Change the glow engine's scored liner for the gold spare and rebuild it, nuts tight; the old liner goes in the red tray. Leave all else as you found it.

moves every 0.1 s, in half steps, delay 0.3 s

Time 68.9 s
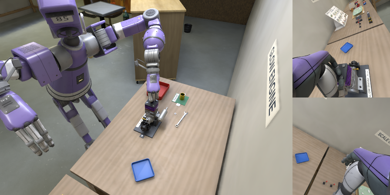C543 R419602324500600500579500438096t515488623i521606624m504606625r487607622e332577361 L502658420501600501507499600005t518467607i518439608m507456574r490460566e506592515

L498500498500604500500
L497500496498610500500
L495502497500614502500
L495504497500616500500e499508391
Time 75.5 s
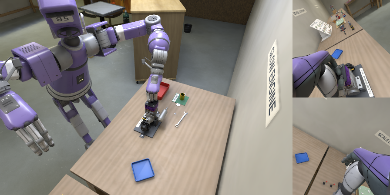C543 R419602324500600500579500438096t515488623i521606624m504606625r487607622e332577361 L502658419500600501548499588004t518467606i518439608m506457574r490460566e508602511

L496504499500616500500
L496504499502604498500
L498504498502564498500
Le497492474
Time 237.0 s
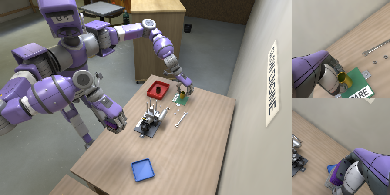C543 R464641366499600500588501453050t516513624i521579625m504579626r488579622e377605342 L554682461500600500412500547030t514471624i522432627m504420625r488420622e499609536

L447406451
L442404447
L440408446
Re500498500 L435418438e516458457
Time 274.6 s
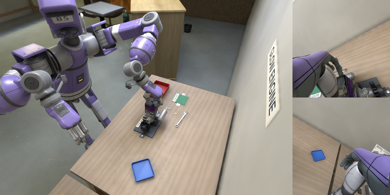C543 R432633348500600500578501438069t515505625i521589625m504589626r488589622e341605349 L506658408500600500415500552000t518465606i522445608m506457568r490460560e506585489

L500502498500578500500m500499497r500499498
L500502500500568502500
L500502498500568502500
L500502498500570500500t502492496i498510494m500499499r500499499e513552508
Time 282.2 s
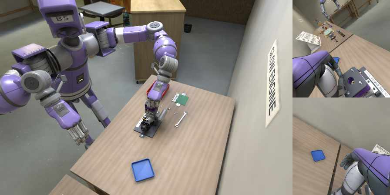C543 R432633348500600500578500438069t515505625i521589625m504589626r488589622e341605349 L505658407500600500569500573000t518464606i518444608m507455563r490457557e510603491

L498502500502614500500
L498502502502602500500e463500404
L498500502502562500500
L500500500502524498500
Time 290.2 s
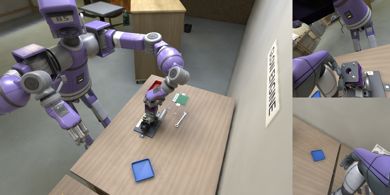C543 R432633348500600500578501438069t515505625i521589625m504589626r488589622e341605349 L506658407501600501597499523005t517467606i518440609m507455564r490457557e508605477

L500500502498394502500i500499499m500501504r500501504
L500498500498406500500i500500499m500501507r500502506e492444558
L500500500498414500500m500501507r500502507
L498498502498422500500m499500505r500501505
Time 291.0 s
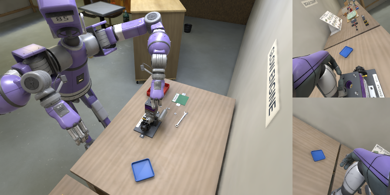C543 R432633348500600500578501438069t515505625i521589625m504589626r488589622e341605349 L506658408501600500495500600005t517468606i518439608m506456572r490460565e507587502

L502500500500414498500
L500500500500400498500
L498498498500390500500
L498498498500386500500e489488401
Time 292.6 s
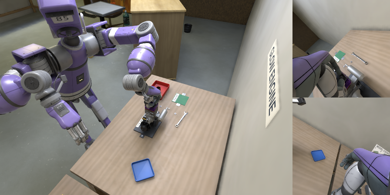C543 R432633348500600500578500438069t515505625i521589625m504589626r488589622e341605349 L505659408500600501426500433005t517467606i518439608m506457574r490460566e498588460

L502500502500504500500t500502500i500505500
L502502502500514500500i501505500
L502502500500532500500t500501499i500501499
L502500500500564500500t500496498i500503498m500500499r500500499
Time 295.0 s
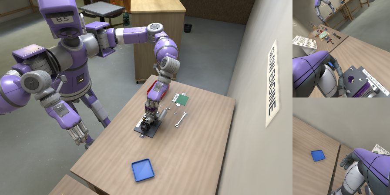C543 R432633348500600500578500438069t515505625i521589625m504589626r488589622e341605349 L505659407501600500576499566000t517464606i520444608m506455564r490457556e510604491

L498502502502614500500t502492496m500500499r500500499
L498502502502604500500e463500402
L498502502502564500500
hold
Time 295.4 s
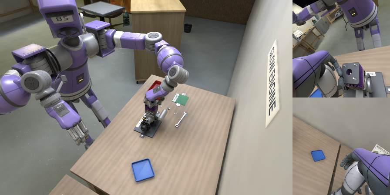C543 R432633348500600500578500438069t515505625i521589625m504589626r488589622e341605349 L505659407500600499598500480000t517464606i520444608m506455563r490457556e505606468

hold
hold
L502502500t502494497i500508495
L504502499502496500500t501498499i500502499
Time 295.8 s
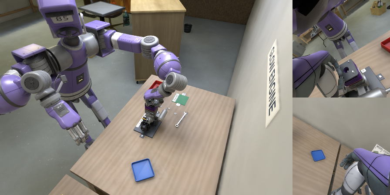C543 R432633348500600500578501438069t515505625i521589625m504589626r488589622e341605349 L504659407500600499592500462000t517465606i520444608m506455563r490457555e502606461

L504500499500488500500t500501500i500499500
L504500499500472500500t500502500i501499500
L504498499500438500500t500503500i501498500
L504496499500404500500t500503500i500498500e534498586
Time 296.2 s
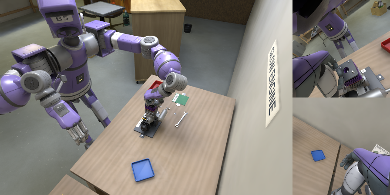C543 R432633348500600500578500438069t515505625i521589625m504589626r488589622e341605349 L505659407500600500594500465000t518464606i520444608m506455563r490457555e502606462

L504496501500388500500i500498500
L502498502500384502500t500500501e526486616
L502498502498384502500t500499500
L502498502498386500500i500498500m500501502r500501502e506472606
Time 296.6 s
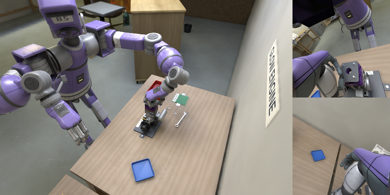C543 R432633348500600500578501438069t515505625i521589625m504589626r488589622e341605349 L506658407501600501597498523005t518468606i520441609m506455563r490457555e508606477

L500498502498394500500i499498500m500501506r500501505
L500498502498406500500i498499499m500501507r500501505e492446560
L500498502498414500500m500500506r500501505
L498498500498422500500m500500505r500501505e484432518
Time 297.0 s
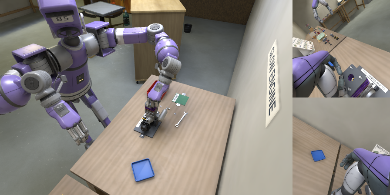C543 R432633348500600500578501438069t515505625i521589625m504589626r488589622e341605349 L506658407501600501550498587004t518467606i520439609m506456565r490458558e510600498

L496500503498428502500m500500504r500501504
L498500502498430502500r500501503e492472503
L498500502500424502500e504512497
L500500500500420500500e510536486
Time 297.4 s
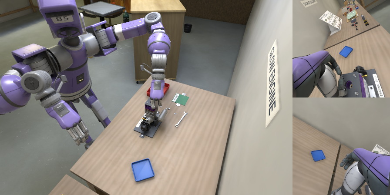C543 R432633348500600500578501438069t515505625i521589625m504589626r488589622e341605349 L506658408500600501489499599004t518467606i518439608m506457573r490459565e507587502

L502498500500412498500
L500500500500402498500
L500496498498390498500
L498500500500386500500
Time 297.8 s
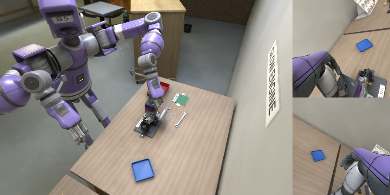C543 R432633348499600500578501438069t515505625i521589625m504589626r488589622e342605349 L506659408499600501442499581004t518467606i518439608m506457574r490460566e508591500

L498500500502386500500e482490394
L498500498502386500500e469488389
L496502499502386500500
L496508501502384500500e465500406
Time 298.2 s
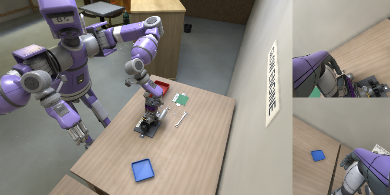C543 R432633348499600500578501438069t515505625i521589625m504589626r488589622e341605349 L506658408499600499401499514004t518467606i518439608m506457574r490460566e506590481

L496506501502402500500e466488428
L498500498500444500500
hold
hold
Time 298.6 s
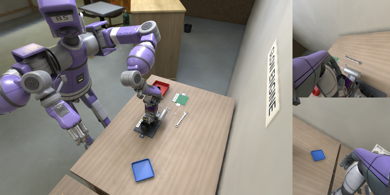C543 R432633348500600500578500438069t515505625i521589625m504589626r488589622e341604349 L505659408500600500421500439004t518467606i518439608m506457574r490460566e499588462

hold
L502502500502502500500t500496500i500504500
Li500505500
L502502502500502500500i500505500
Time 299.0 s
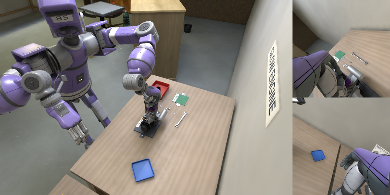C543 R432633348500600500578501438069t515505625i521589625m504589626r488589622e341604349 L505659408500600500425499433004t518467606i518439608m506457574r490460566e498588461

L502500502500506500500t500502500i501505500
L502502502500516500500i500501500
L502502502500532500500t500498498i500503498m500500499
L502500500500562500500t500496498i500502498m500500498r500500498e511482535
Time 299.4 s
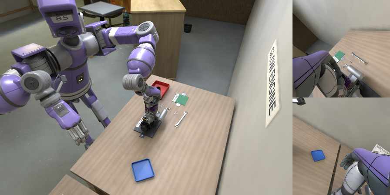C543 R432633348500600500578500438069t515505625i521589625m504589626r488589622e341604349 L505659408500600500424500435000t517465606i519444608m506457574r490460566e499588461

L502500500500592500500t500495499m500500497r500500497
L504500499498606500500i501503499m500500497e523480580
L504500499498608500500t501495498i501504498m500500497r500500497
L504502499500608500500t501494498i501505498m500500497e523500598
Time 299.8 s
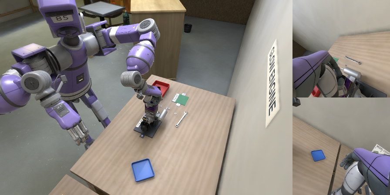C543 R432633348500600500578501438069t515505625i521589625m504589626r488589622e341604349 L505659408500600501404500472000t517465606i519444607m506457572r490460564e501585469

L502502500500608500500t501493497i501506497m500500497r500499498
L502502500500610500500r500499498e513510595
L502502498500606502500t501492496i501507496m500499498r500499498
L502502498500592502500i501508496m500499498r500499498e502504560
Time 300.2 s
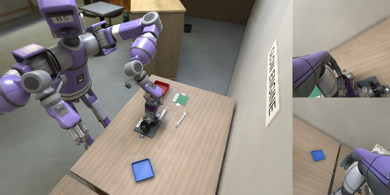C543 R432633348500600500578500438069t515505625i521589625m504589626r488589622e341605349 L506659408500600500413500549000t518465606i519444608m506457568r490460561e506585488

L502502500498580502500e499500534
L502502498498568500500t501490495i502509495m500500498r500499498
L502502498498542500500
L502502500
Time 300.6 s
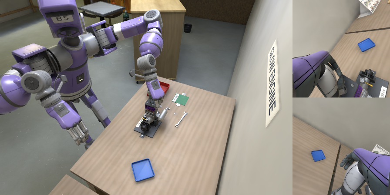C543 R432633348500600500578500438069t515505625i521589625m504589626r488589622e341604349 L506659407500600500470500595000t518465606i519444608m507456565r490458558e506585500

L502502500500502500500m500499498r500499499
hold
hold
L500502500500520502500t501488493i501511493
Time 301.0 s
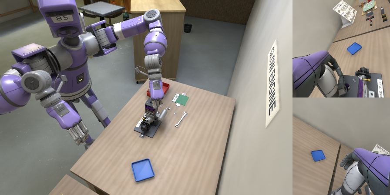C543 R432633348500600500578501438069t515505625i521589625m504589626r488589622e341604349 L506659407501600500482500598000t518465606i519444608m507455563r490457557e506586502

L500502498500542502500t502486492i502513492m500501502r500501501
L498502498500552500500t502486492i500514491
L498502498500552500500
L500504498500552500500t503484491i502515491m500500501
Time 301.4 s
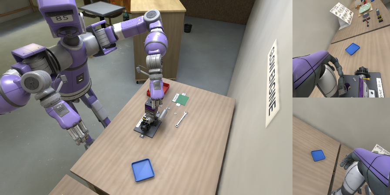C543 R432633348500600500578500438069t515505625i521589625m504589626r488589622e341604349 L506659407500600500497500600000t518464606i523445608m507455563r490457557e507588502

L500504500500552500500i503515490e508536483
L500504500500552500500t503483490i503516490
L500504500500552500500
L500504500500552500500t503482489i504517489
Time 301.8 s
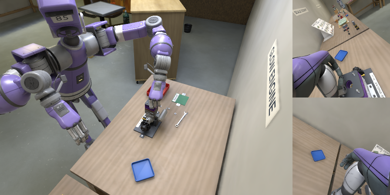C543 R432633348500600500578500438069t515505625i521589625m504589626r488589622e341604349 L505659407500600500533500594000t517465606i519444608m507456565r490458557e509596501

L500504500500554500500t503481488i504517488e502518457
L500504500500552500500
L500504500502552500500t502480487i504518487m500500499
L500504500502552500500
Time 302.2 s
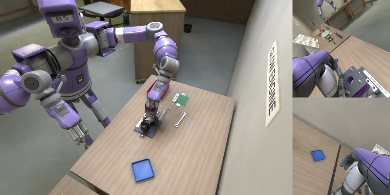C543 R432633348500600500578500438069t515505625i521589625m504589626r488589622e341604349 L505659407500600499566500575000t518465607i518444608m507456565r490458557e510601494

L498504500500550500500t502479486i505520486r500500499
L498504502500538500500
L500504502502526500500t501478485i505520485m500499499e496502470
L500504502502520500500
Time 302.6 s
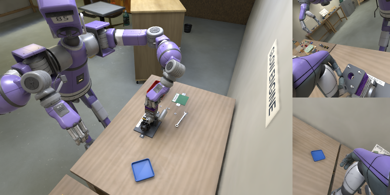C543 R432633348500600500578500438069t515505625i521589625m504589626r488589622e341605349 L505659406500600499590500544000t520465607i518444608m507456564r490458557e509604485

L498504502502518500500
L499504504502518500500
L499504504502520500500
L499504504500532500500
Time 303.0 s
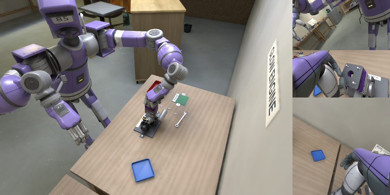C543 R432633348500600500578501438069t515505625i521589625m504589626r488589622e341605349 L505659406500600499595500532001t521465607i518444609m507455563r490458556e508605480

L499504504500544500500e488500457
L501504504502550500500
L500504502502552498500
L501504504502552498500
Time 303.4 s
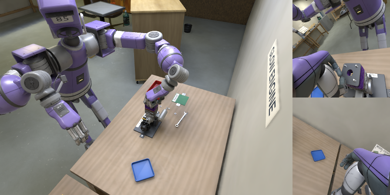C543 R432633348500600500578500438069t515505625i521589625m504589626r488589622e341605349 L505659407499600499599501510000t521464607i518444608m507455563r490458556e507605474

L501504504502554500500
L501504504502554500500e478498459
L501504504500552500500t498479485i505521484r500499499
L501504504500552500500
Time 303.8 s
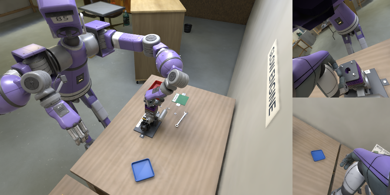C543 R432633348500600500578500438069t515505625i521589625m504589626r488589622e341605349 L505659407500600500596500473000t522464606i518444608m507455563r490458556e503606464

L501504504502550498500
L500504502502540498500
L502506502500528500500
L502506502500520500500e494494489
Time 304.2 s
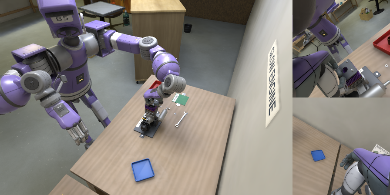C543 R432633348500600500578500438069t515505625i521589625m504589626r488589622e341604349 L504659407499600500580500440000t521464607i519444608m507455563r490457555e499605457

L502506502500518498500
L502506502502518498500
L502506502502518500500e493492491
L502500500500500500500e500500500
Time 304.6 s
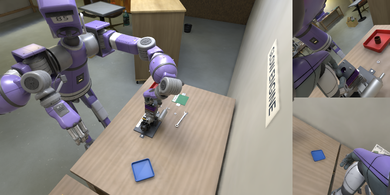C543 R432633348500600500578500438069t515505625i521589625m504589626r488589622e341605349 L504659407500600500569500428000t522464607i518444608m507455563r490457555e498604455

hold
Lt497479485
hold
hold
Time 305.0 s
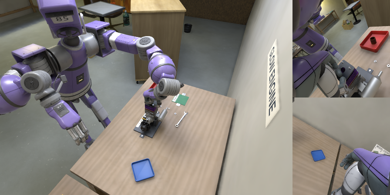C543 R432633348500600500578501438069t515505625i521589625m504589626r488589622e341605349 L505658407499600500567500426000t521464607i518444608m507455563r490457555e498604454

Lt499481487i504520485
Lt498490494i502510494
Lt500501500i499500500
Li500499500
Lt500502500i500498500
Lt500503500i500497500
Lt500505500i499496500
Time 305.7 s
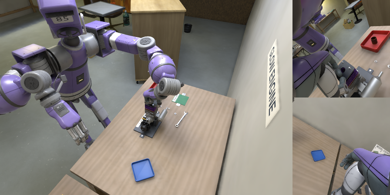C543 R432633348500600500578500438069t515505625i521589625m504589626r488589622e341605349 L505658407500600500567500426000t521464607i518444609m507455563r490457555e498604454

Lt498506500i499493500m500501505r500502504
Lt497504500i499495499m500502507r500503506
Lt497501500m500502508r500503507
Lm500500506r500501506
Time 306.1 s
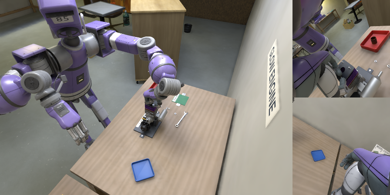C543 R432633348500600500578500438069t515505625i521589625m504589626r488589622e341605349 L505659407500600500567500426006t521468607i518440609m507455563r490457556e498604454

Lr500500504
Lm500500502r500500503
L498492500e498486500
L500478500e496474501
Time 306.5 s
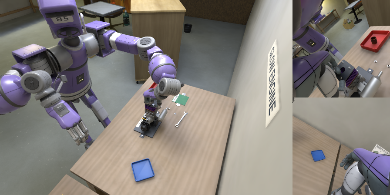C543 R432633348500600500578500438069t515505625i521589625m504589626r488589622e341605349 L505659407500600500567500426010t518471607i518435608m507456573r490460564e498604454

L503472504500492498500e501474508
L508476511500482500500
L517486522500466500500
L525496533500450500500
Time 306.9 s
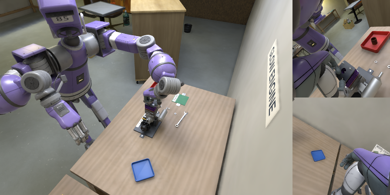C543 R432633348500600500578501438069t515505625i521589625m504589626r488589622e341605349 L505655407500600500568500427010t518471607i518435608m507457574r490460566e497600455

L532500544500432500500e537498578
L537500551500416502500e539498596
L544498559500404502500e536496618
L545498561500402500500e529500627
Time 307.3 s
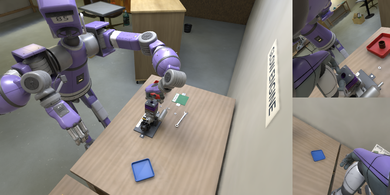C543 R432633348500600500578501438069t515505625i521589625m504589626r488589622e341605349 L508653413501600500585499448010t518471607i518435608m507457574r490460566e503599465

L547502564500398500500e519500639
L545502561500400500500e506496632
L542510557500398500500e495500630
L535522550498400500500e485506625
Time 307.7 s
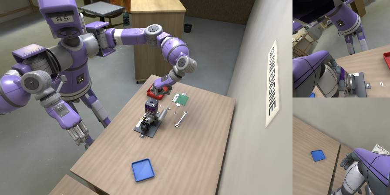C543 R432633348500600500578500438069t515505625i521589625m504589626r488589622e341605349 L519653426501600500597499523010t518471607i518435608m507457574r490460566e509599491

L530534540498398500500e477508614
L522546531500398500500e473512599
L517554522500404500500e476510574
L512564516500408500500e479506555
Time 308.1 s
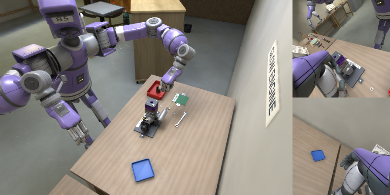C543 R432633348500600500578501438069t515505625i521589625m504589626r488589622e341605349 L526656436500600500563499578010t518471607i518435608m507457574r490460566e507600518

L510562511498414498500e485498536
L505556509498424498500e489500522
Re500498500 L505550507500430500500e496518513
L505550505500434500500e499540506
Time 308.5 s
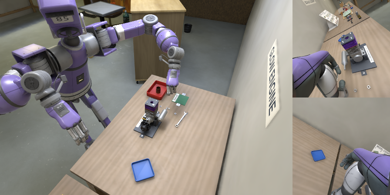C543 R432633348500600500578501438069t515505625i521589625m504589626r488589622e341605349 L529670441500600501492499600010t518471607i518435608m507457574r490460566e502601530

L507554507500428500500e502544502
L509548507500434498500
L507538505498448498500
L505522503498466498500
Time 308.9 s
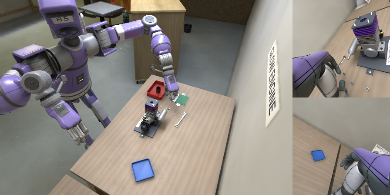C543 R432633348500600500578500438069t515505625i521589625m504589626r488589622e341604349 L530679442499600501451499587010t518471607i518435608m507457574r490460566e502607532

L502508502500484498500
L502502500
hold
hold
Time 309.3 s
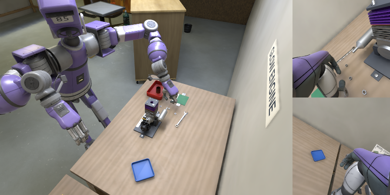C543 R432633348500600500578501438069t515505625i521589625m504589626r488589622e341604349 L531686443500600500425500566010t518471607i518435608m507457574r490460566e503610530

L501516490
L501530480500498502500
L503540475
L503540479
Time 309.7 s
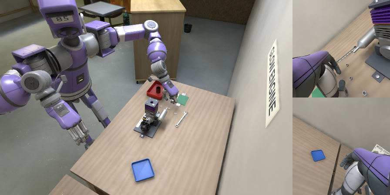C543 R432633348500600500578500438069t515505625i521589625m504589626r488589622e341604349 L531686443500600500425500566010t518471607i518435608m507457574r490460566e503611528

L500534488
L499526494
L502520500
L500518502
